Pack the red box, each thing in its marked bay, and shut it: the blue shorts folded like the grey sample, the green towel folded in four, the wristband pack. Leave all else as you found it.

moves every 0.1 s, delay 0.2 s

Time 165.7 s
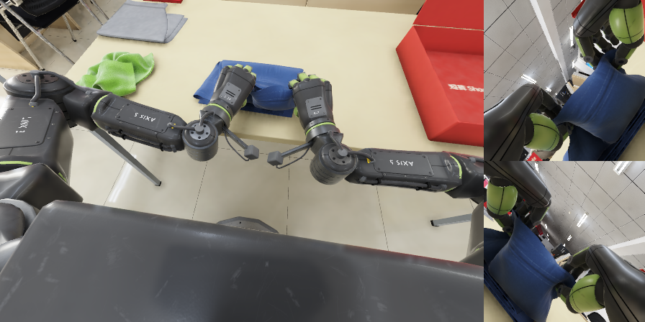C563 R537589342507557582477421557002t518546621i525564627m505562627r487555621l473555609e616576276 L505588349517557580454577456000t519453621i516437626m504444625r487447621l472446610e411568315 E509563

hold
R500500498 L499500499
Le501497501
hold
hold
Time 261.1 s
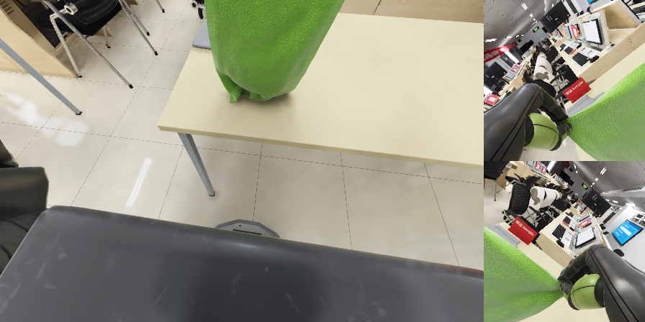C562 R544512348502594534506466594000t513550620i520556625m502555625r487550622l473552610e605511282 L488513356508594532478533408000t515454622i516441626m504442625r487448621l472446609e412515310 E508562

E472415
E480440
hold
hold
hold
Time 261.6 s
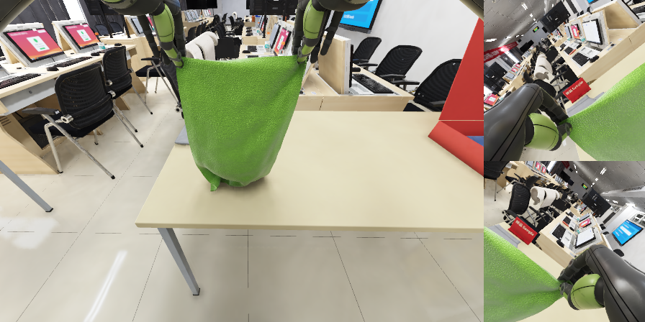C539 R528520347497594534493466594000t513550620i520556625m502555625r487550622l473552610e597519291 L471521348503594533491533406000t515454622i516441626m504442625r487448621l472446609e403522291 E501539

hold
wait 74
R501495499501500500500 L501495499502500500500
R501490499503500500500 L502490499503500500500
R501485499504500500500 L503484499504500500500
R501481500505500501500 L504479500506500500500
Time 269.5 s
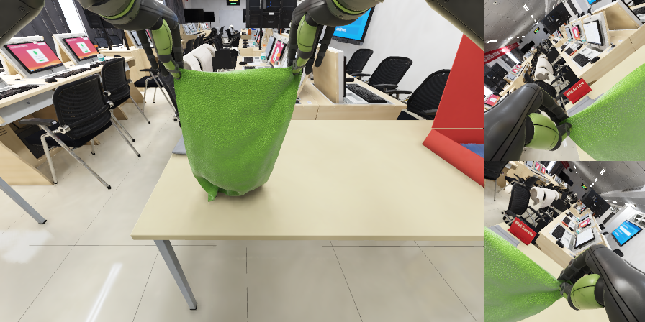C537 R527519347497594535492465593000t513550620i520556625m502555625r487550622l473552610e596519291 L470520347503594535492535407000t515454622i516441626m504442625r487448621l472446609e402523290 E500537

R502477501507500501500e500492494 L505475500507500499500
R502474501508499500500 L506473501508500499500
R503472501508499500500 L506471501508500499500
R503472502508500501500 L506471502508500500500e508488497
R503472503508500501500 L506471503508500500500e508488496
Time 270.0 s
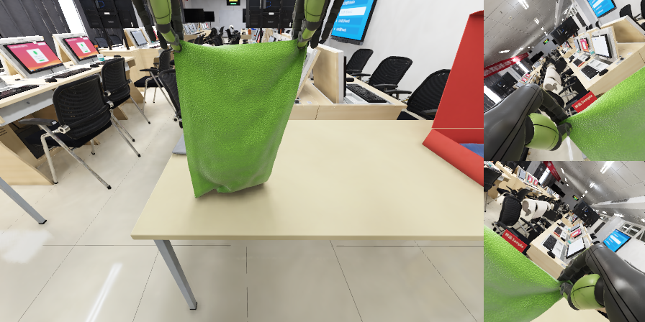C537 R528508349496589545492454589000t513550620i520556625m502555625r487550622l473552610e596515289 L473508349504589545493546411000t515454622i516441626m504442625r487448621l472446609e405518289 E500537

R503472503507500501500 L506472503508500499500e508489497
R504472503507500501500 L506472502507500499500
R504472503507499501500 L505472503507500499500
R505472503507499500500 L506471503507500499500
R506471503507500501500 L505472504507500499500
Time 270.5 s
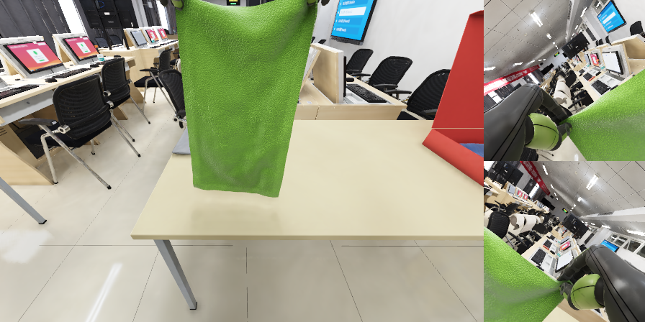C537 R530492351495582557493443582000t513550621i520556625m502555625r487550622l473552610e594512287 L476492351505582557493557418000t515454622i516441626m504443625r487448621l472446609e410512288 E500537

R506474503507500501500 L504475503507500500500
R506479503506500500500 L503479503506500500500
R504484502504500500500 L503485502504500500500
R502489501503500500500 L502490501503500500500
L500494500
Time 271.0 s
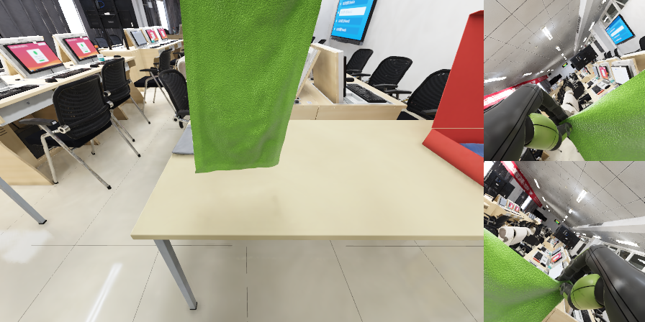C537 R533479354494575565493434575000t513550621i520556625m502555625r487550622l473552610e593509286 L478479354505575566493566425000t515454622i516441626m504443625r487448621l472446609e416508288 E500537

hold
R499498498e501498497
hold
hold
hold
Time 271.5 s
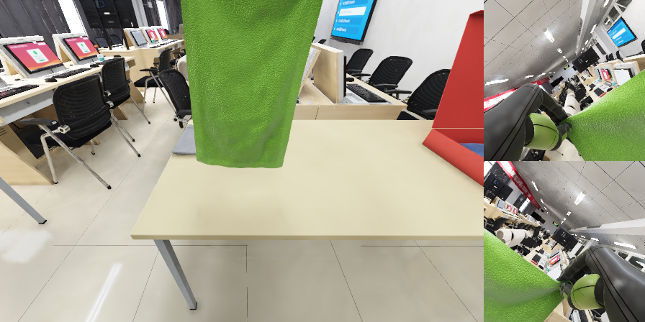C537 R533477354494574567493433574000t513550621i520556625m502555625r487550622l473552610e592508285 L479477354505574567493567426000t515454622i516441626m504443625r487448621l472446609e417507288 E500537

hold
hold
R499500498
hold
hold
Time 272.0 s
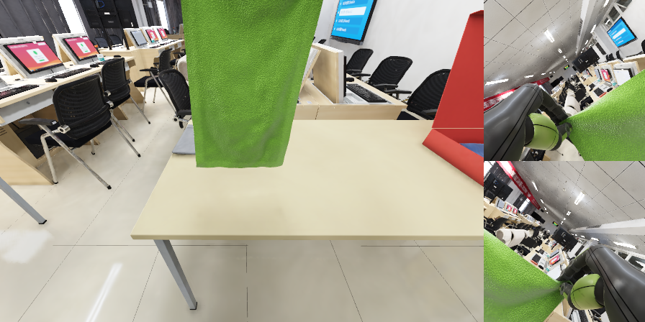C537 R533477354494574567493433574000t513550621i519556625m502555625r487550622l473552610e592508285 L479477354505574567493567426000t515454622i516441626m504443625r487448621l472446609e417507288 E500537

hold
hold
hold
hold
hold
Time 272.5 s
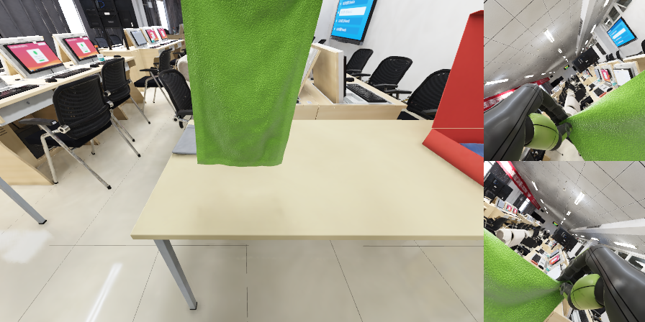C537 R533477354494574567493433574000t513550621i520556625m502555625r487550622l473552610e592508285 L479477354505574567493567426000t515454622i516441626m504443625r487448621l472446609e417507288 E500537

hold
hold
hold
hold
hold
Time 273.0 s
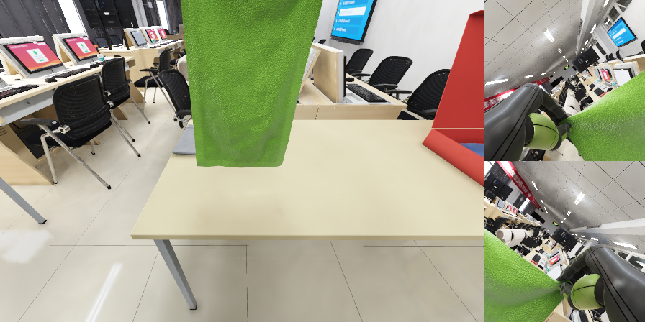C537 R533477354494574567493433574000t513550621i520556625m502555625r487550622l473552610e592508285 L479477354505574567493567426000t515454622i516441626m504443625r487448621l472446609e417507288 E500537

hold
hold
hold
hold
hold
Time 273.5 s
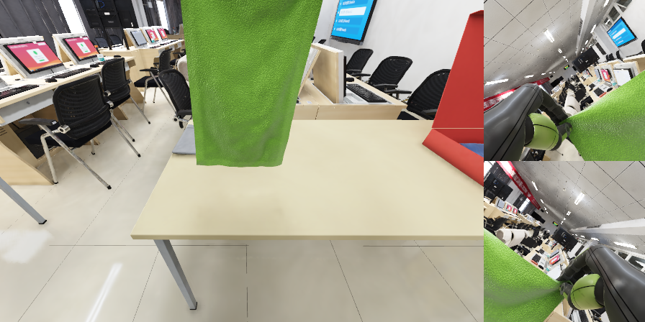C537 R533477354494574567493433574000t513550621i520556625m502555625r487550622l473552610e592508285 L479477354505574567493567426000t515454622i516441626m504443625r487448621l472446609e417507288 E500537

hold
hold
hold
hold
hold
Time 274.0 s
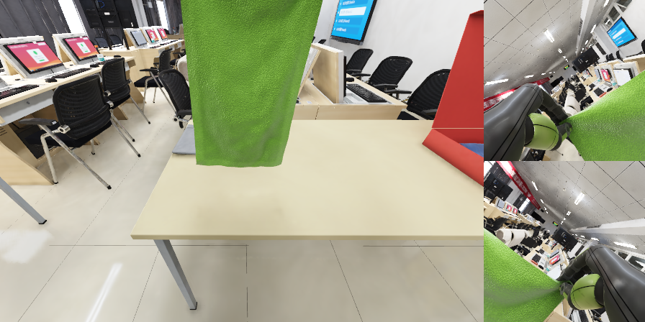C537 R533477354494574567493433574000t513550621i519556625m502555625r487550622l473552610e592508285 L479477354505574567493567426000t515454622i516441626m504443625r487448621l472446609e417507288 E500537

hold
hold
B500500499
B503499493
B508498481
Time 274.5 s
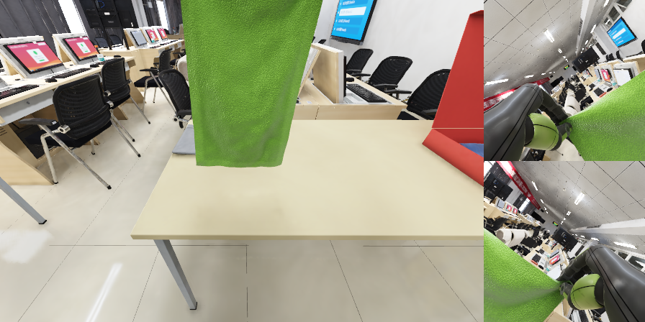C537 R533477354494574567493433574000t513550621i519556625m502555625r487550622l473552610e592508285 L479477354505574567493567426000t515454622i516441626m504443625r487448621l472446609e417507288 E500537

B514496467
B519494455
B523492444
B526491436
B529490429
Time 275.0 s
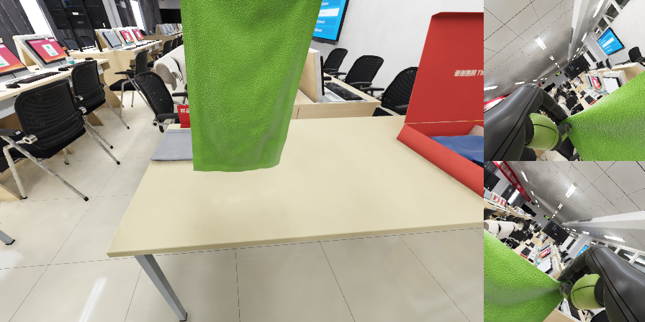C537 R533477354494574567493433574000t513550621i519557625m502555625r487550622l473552610e591508286 L479477354505574567493567426000t515454622i516441626m504443625r487448621l472446609e415507285 E500537

Ri500478490 B530490426
B530490425
B529490427
L501498497 B528490431
B525491438
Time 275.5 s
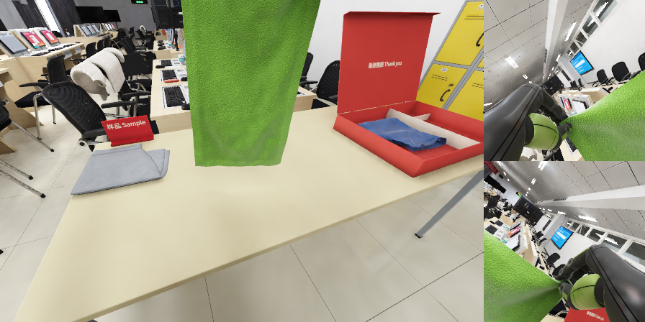C537 R533478355494574567493433574000t515550621i522557626m503555625r487550622l473552610e593508285 L479478354505574567493567426000t515454622i516441626m504442625r487448621l472446609e417507288 E500537

B521493448
B517495459
B512496471
B506498484
hold
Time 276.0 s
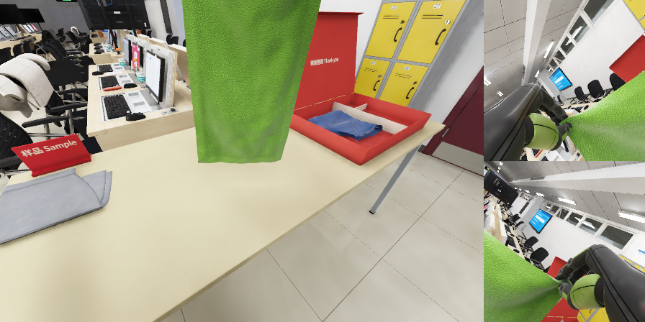C537 R533478354494574567493433574000t515550621i523558626m503556625r487550622l473552610e592508284 L479477354505574567493567426000t515454622i516441626m504442625r487448621l472446609e416507287 E500537

hold
hold
hold
hold
hold
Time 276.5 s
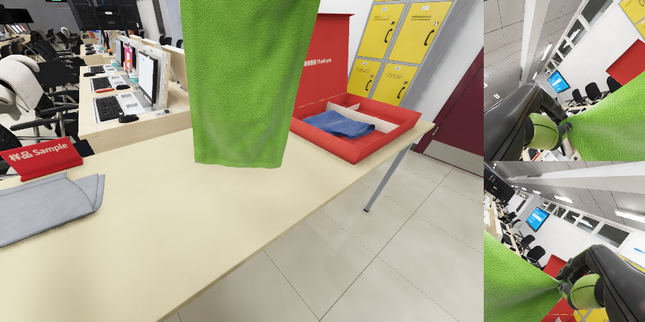C537 R533477354494574567493433574000t515550621i523558626m503556625r487550622l473552610e593508285 L479477354505574567493567426000t515454622i516441626m504442625r487448621l472446609e417507288 E500537

hold
hold
hold
R500499499 E500506
E500523
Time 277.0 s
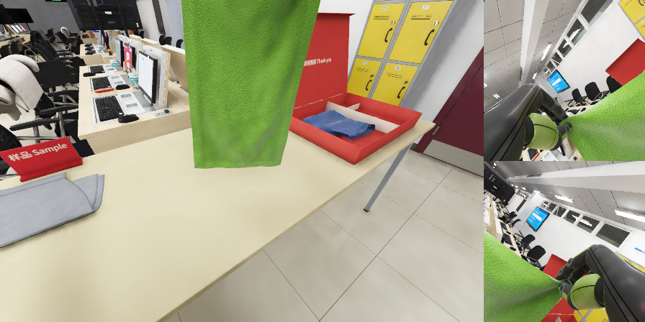C537 R533477354494574567493433574000t515550621i523558626m503556625r487550622l473552610e592508285 L479477354505574567493567426000t515454622i516441626m504442625r487448621l472446609e417507288 E500537

E500542
E500548
E500535
hold
hold
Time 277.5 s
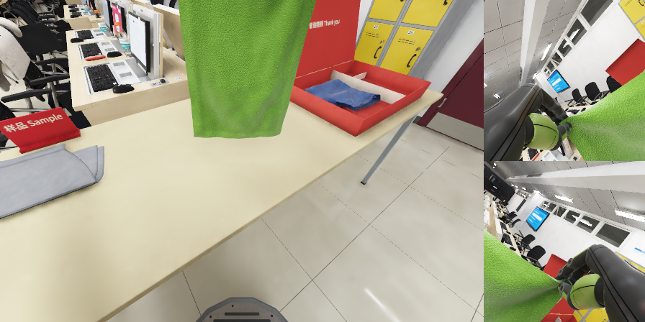C546 R533474356494574567493433574000t515550621i523558626m503556625r487550622l473552610e592505287 L479474356505574567493567426000t515454622i516441626m504442625r487448621l472446609e417504290 E500546

hold
hold
hold
L500499499
hold
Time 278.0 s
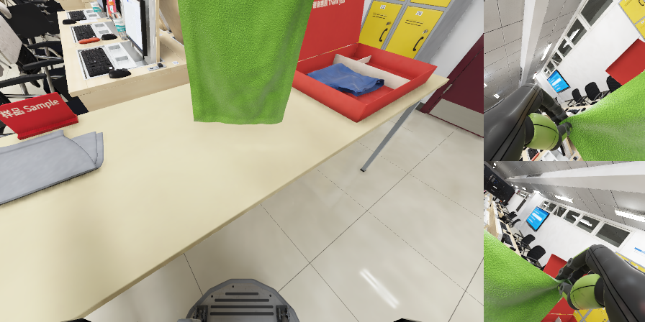C549 R533474356494574567493433574000t515550621i523558626m503556625r487550622l473552610e593504287 L479473356505574567493567426000t515454622i516441626m504442625r487448621l472446609e417503290 E500549

hold
hold
hold
hold
hold
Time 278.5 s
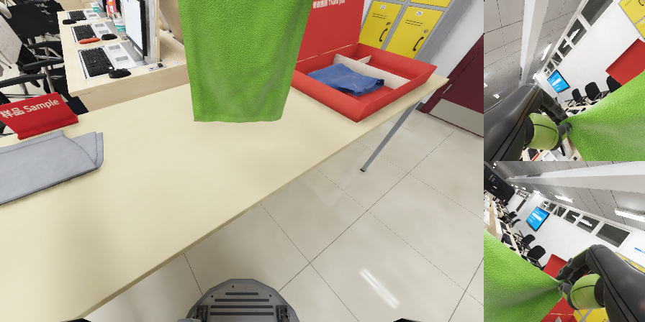C549 R533474356494574567493433574000t515550621i523558626m503556625r487550622l473552610e593504287 L479473356505574567493567426000t515454622i516441626m504442625r487448621l472446609e417503290 E500549

hold
hold
hold
hold
R499502493 L499502493
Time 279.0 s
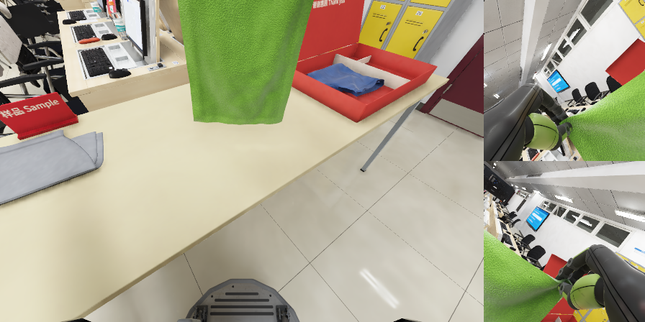C549 R533474356494574567493433574000t515550621i523558626m503556625r487550622l473552610e593504287 L479473356505574567493567426000t515454622i516441626m504442625r487448621l472446609e417503290 E500549

R498505486499500500500 L498505486499500500500
R497509480498500500500 L496509480498500500500
R496512476497500500500 L495512476497500500500
R495516476496501499500 L495516476496500500500
R495519478496501499500 L495518477496500500500
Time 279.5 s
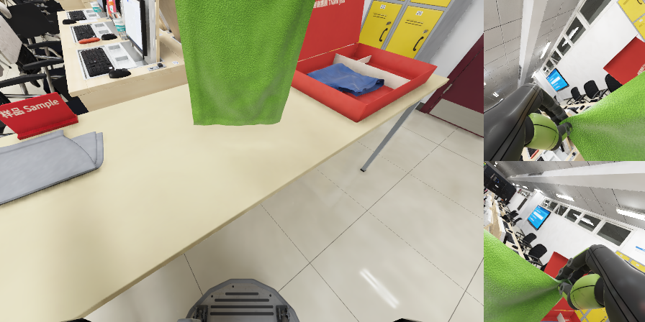C549 R532477350494575565493434575000t515550621i523558626m503556625r487550622l473552610e594505286 L478477350505575566493566425000t515454622i516441626m504442625r487448621l472446609e414504289 E500549

R496521481496500500500 L496520482496500501500
R498521485496500500500 L497521486496501501500
R499521491496500500500e506503499 L499521490496501500500e490506498
R498522495495500500500 L499521494495500500500
R499522501496500500500 L499522501496500500500
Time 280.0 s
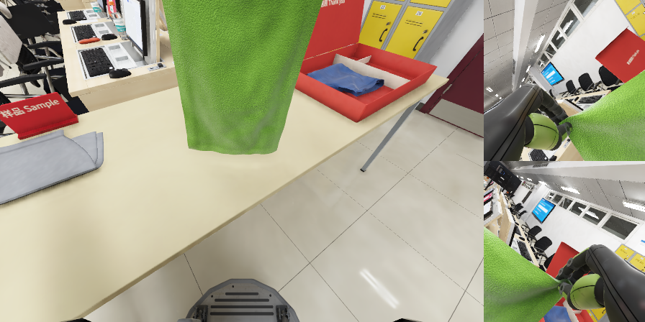C549 R530487341495579561493439579000t515550621i523558626m503556625r487550622l473552610e598507285 L476487341505579561493561421000t515453622i516441626m504442625r487448621l472446609e408507288 E500549

R500523507496500499500 L500523508496500500500
R500523514496500499500 L500524514496500501500
R500522518496500500500 L500523518496500501500
R500521520496500500500 L500521519497500500500
R500519519497500500500 L500519519497500500500
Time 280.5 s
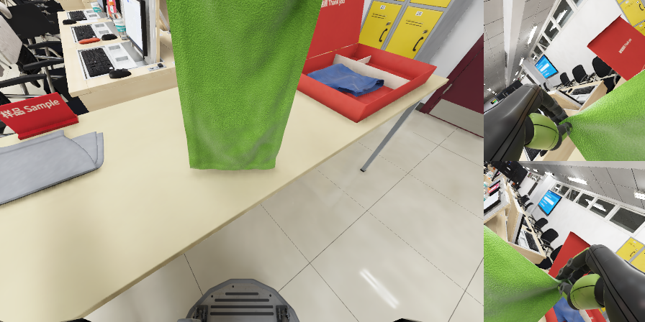C549 R530501344496584554493446584000t515550621i523558626m503556625r487550622l473552610e600511287 L476502344505584554492554416000t516453622i516441626m504442625r487448621l472446609e405512290 E500549

R500517520497500500500 L500518520497500500500
R501516521 L501517521497500501500
R500516522498500500500e497507506 L501516522497500501500e503507506
R500515523497500500500 L500515523497500500500e503507506
R500514523497500499500 L500515523498500500500e504508507
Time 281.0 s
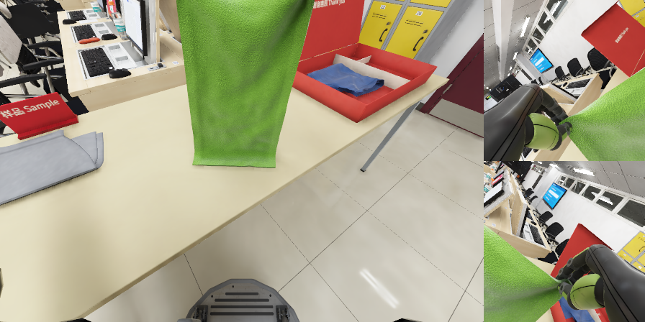C549 R530512356496587549492451587000t515550621i523558626m503556625r487550622l473552610e600517292 L476512356504587548492548413000t516453622i516441626m504442625r487448621l472446609e405518294 E500549

R499515523497500499500 L500515523498500500500
R499516523497500500500 L500517523497500500500
R500515522498500500500 L500517522
R501516521498500500500 L501517522498500500500
R501516521 L500516521498500501500
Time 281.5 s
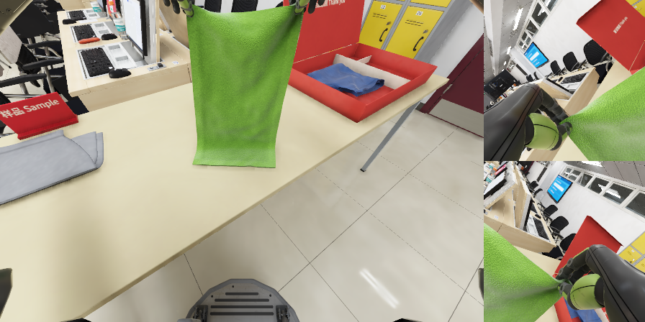C549 R530521369496590543492457590000t515550621i523558626m503556625r487550622l473552610e597521296 L476521369504590543492544410000t516453622i516440626m504442625r487448621l472446609e408523298 E500549

R500516522499501500500 L500516521498500501500
R500516522498501500500 L500516522499500500500
R499515522498500500500 L500516522499500500500
R500516522e492506507 L499517521498500500500
R500517521499500500500 L501518521498500500500
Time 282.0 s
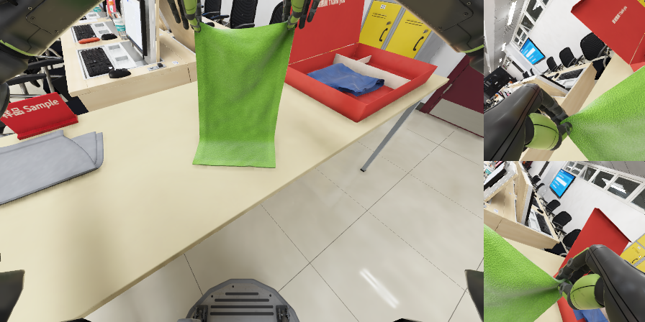C549 R530531381497592540492460591000t516550621i523558626m503556625r487550622l473552610e593526300 L476531381504591540491540409000t516453622i516440626m504442625r487448621l472446609e412528302 E500549

R501517521498500500500 L501518521498500500500
R501517521 L500518521e510505506
R500517521499500500500 L500517521499500500500e511504506
R500516520 L499516520e511509507
R499516520499500500500 L500517520e512511508
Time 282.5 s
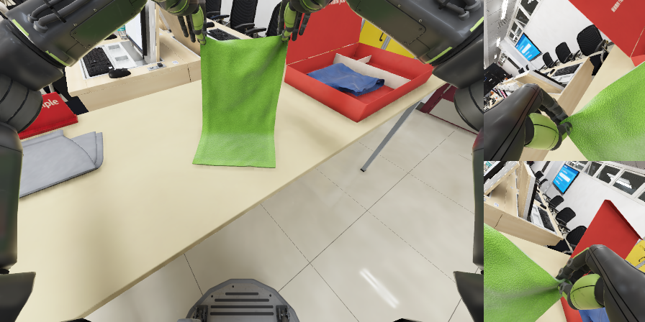C549 R530541393497593537492463593000t516550621i523558626m503556625r487550622l473552610e588530304 L476541394503593537491537407000t516453622i516440626m504442625r487448621l472446609e416532306 E500549

R500517521 L499519520499499500500e513511507
R500517520 L500518520e516507507
R500516518500500500500 L500516518e514507506
R500512514499500500500 L500512514500500500500
R500508510 L500508509
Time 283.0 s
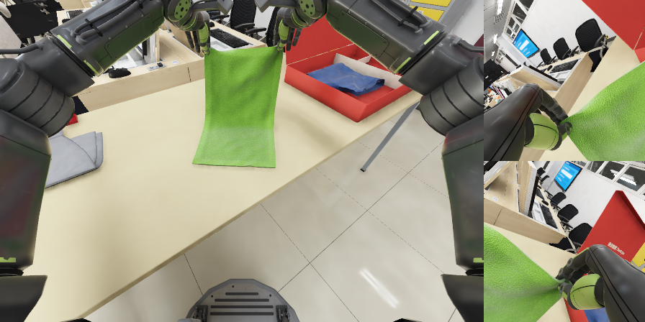C549 R530550405497594535492465593000t516550621i523558626m503556625r487550622l473552610e582535308 L476550405503594535492535407000t516453622i516440626m504442625r487448621l472446609e423536309 E500549

R500505506 L499506505500500500500
R500502502 L500502502
hold
hold
hold
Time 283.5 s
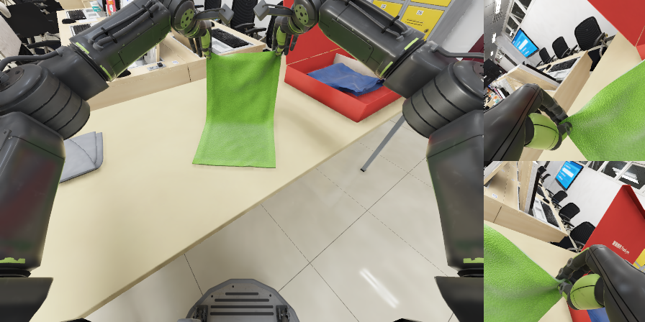C549 R530555409497594534492466594000t516550621i523558626m503556625r487550622l473552610e578537310 L476555410503594534492534407000t516453622i516440626m504442625r487448621l472446609e427539311 E500549

hold
hold
hold
hold
hold
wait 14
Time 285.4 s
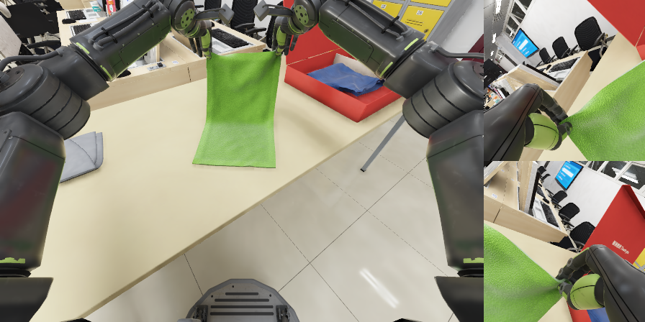C549 R530555409497594534492466594000t516550621i523558626m503556625r487550622l473552610e578537310 L476555409503594534492535407000t516453622i516440626m504442625r487448621l472446609e427539311 E500549

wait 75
R499499495500501500500 L500499495
R499500490501501500500 L499499491
R499501484 L498500486501501500500
R499503480501501500500 L497500482502502500500
R498504477502502500500 L497502478
R497506475502502500500e517501493 L497504477502501500500
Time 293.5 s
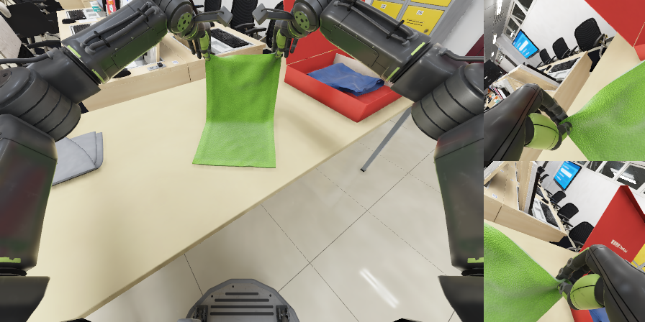C549 R530555405497594535493465593000t516550621i523558626m503556625r487550622l473552610e581538309 L476555405504593535491536407000t516453622i516440626m504442625r487448621l472446609e423539310 E500549

R498507474502502500500 L497505477502502500500
R498507474502502500500 L497506477502502500500
R497509474 L497506477502501500500
R497509475501501500500 L497507477502501500500
R498510477502501500500 L497507478e484502491
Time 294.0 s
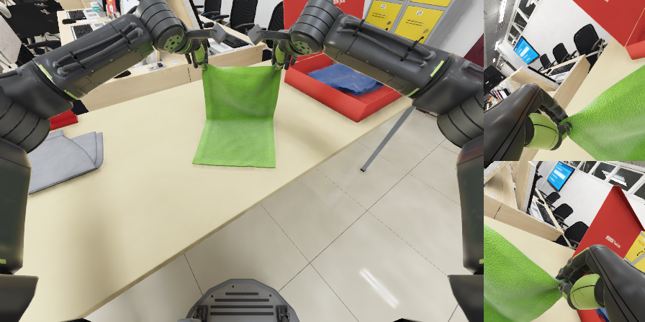C549 R528559392499592539496461592000t516550621i523558626m503556625r487550622l473552610e591539306 L474558394505592539488539409000t516453622i516441626m504442625r487448621l472446609e411542306 E500549

R498511477502501500500 L497509478501501500500
R498512477 L498510478502501500500
R498513477501500500500 L498513478502500500500
R498514478502500500500e508506496 L498514479502500499500
R499516478502500500500e507505496 L498515479
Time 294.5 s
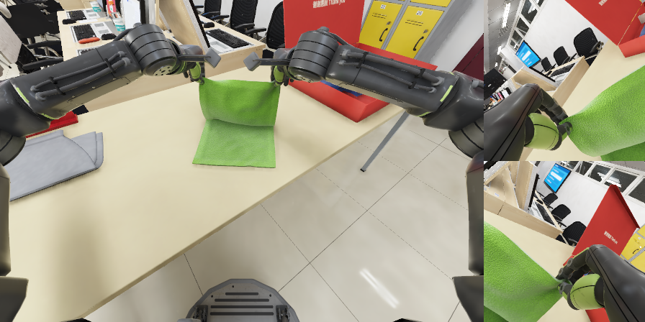C549 R527565380499591542498458591000t516550621i523558626m503556625r487550622l473552610e596543303 L472564382506591542487542410000t516453622i516440626m504442625r487448621l472446609e402545301 E500549

R499516479 L498516479501500500500
R498517479501500500500 L499517479502500500500
R498518480502500500500 L499518480502500500500
R499518481502500500500 L499518481502500500500
R499518481 L498518482
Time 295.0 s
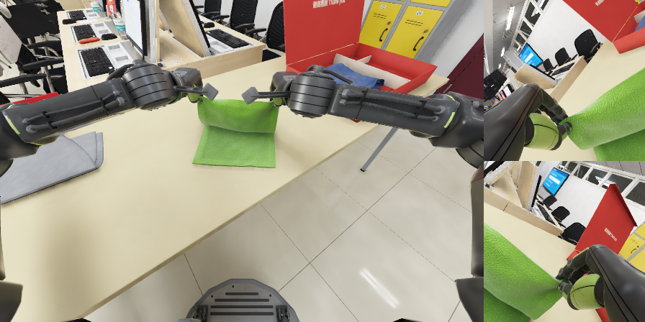C549 R526575368499589546497454589000t516550621i523558626m503556625r487550622l473552610e601547301 L472573371507589545487545412000t516453622i516440626m504442625r487448621l472446609e396551296 E500549

R499518482501500500500 L499518482501500500500e492507493
R499519483e502509500 L499518483
R499519483501500500500 L499519483501500500500
R499519483 L499519484502500500500
R499522484501500500500 L499522485
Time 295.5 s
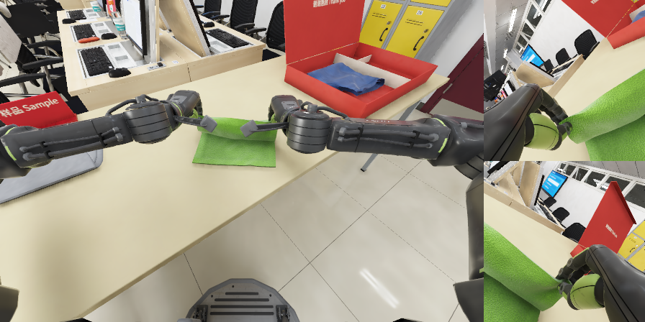C549 R525585359498588548497452588000t516550621i523558626m503556625r487550622l473552610e602553300 L471583362507588547487548413000t516453622i516440626m504442625r487448621l472446609e391556292 E500549

R500519487 L499519487501500500500
R500515489501500500500e498507500 L499516489
R500511492 L500511492501500500500
R500507494 L500507495
L500503497
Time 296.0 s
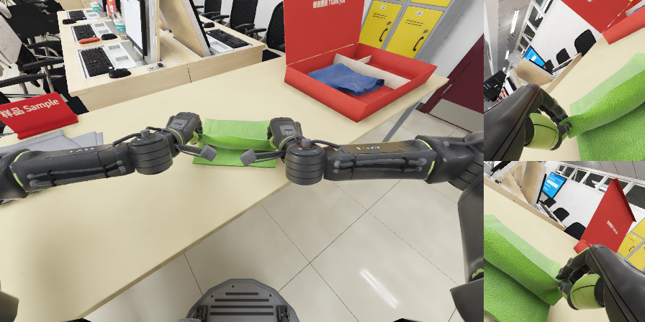C549 R525595352498587550497450587000t516550621i523558626m503556625r487550622l473552610e603559300 L470594355507587549488549414000t516453622i516441626m504442625r487448621l472446609e389562289 E500549

hold
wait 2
R500499499
R500499499501501500500
hold
R500499499500500500500
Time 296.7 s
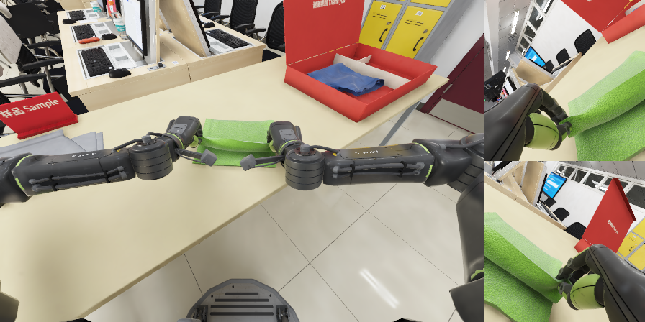C549 R525597351498587550497450587000t516550621i523558626m503556625r487550622l473552610e603560300 L470595355507587549488550414000t516453622i516441626m504442625r487448621l472446609e389564289 E500549

hold
hold
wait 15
R500501498501500500500 L500501498501500500500
R500503496502500500500 L500503496502500500500
R500505494502500500500 L499506494502500500500
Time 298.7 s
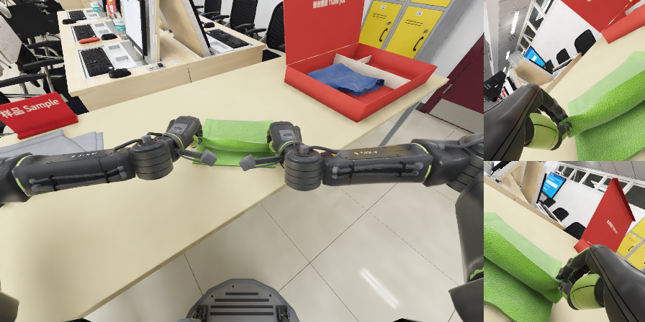C549 R525597351499587550498450587000t516550621i523558626m503556625r487550622l473552610e603560300 L470595355507587549488550414000t516453622i516441626m504442625r487448621l472446609e389564289 E500549

R500507494503500500500 L499508492503500500500
R499508493503500500500 L498508492504499500500
R499508493503500500500 L498509492504499500500
R499508493503500501500 L499509492503500500500
R500508493504500501500 L499509492503500500500
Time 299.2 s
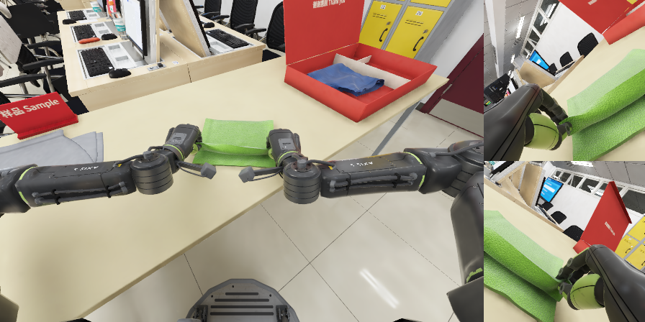C549 R524600349499584554497446584000t516550621i523558626m503556625r487550622l473552610e602563300 L469599352507584553488554416000t516453622i516440626m504442625r487448621l472446609e388567287 E500549

R500508493504500500500 L499508492504500500500
R499509493503500500500 L499508492504500500500
R499507494502500500500 L499506494503500500500
R499504496502500500500 L500504496
R500501497 L500501498501500500500
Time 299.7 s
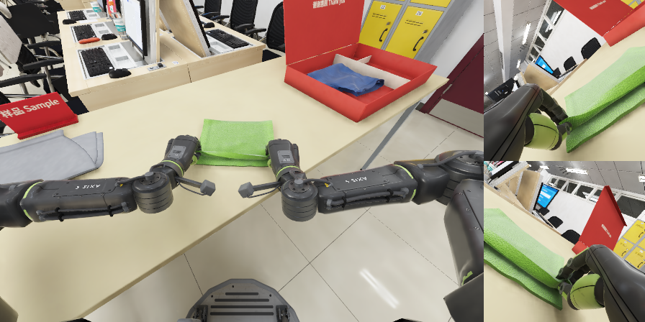C549 R524605346498581559497441581000t516550621i523558626m503556625r487550622l473552610e601569299 L469604348508581559488559420000t516453622i516440626m504442625r487448621l472446609e387572284 E500549

hold
L500500499
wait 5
R500499500t504524486i496477490 L500498500
R500498501t502515492i497483493m501494496r500503500l500502500 L500498501t502483491i504519493m501507496r500498500l500498500
R500498501t500497500i497493497m501499498r500507500l500505500e499495502 L501498501t500499499i504510497m500503498r500495500l500495500
